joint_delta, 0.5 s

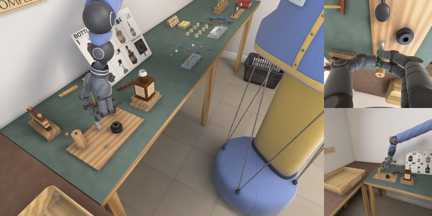R joints 99 35 -115 99 -58 -13 28, 884 -169 93, 35 4 -94, -54 83 -16, 3, tips 0 -14 158, 15 9 159, -15 12 160. Torso joints 716. Base. Camera 829 449 651, -25 -68 -69, -93 38 -3

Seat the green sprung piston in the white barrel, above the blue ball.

R547532514566454514548497t500502499i500501500m500498499 T501
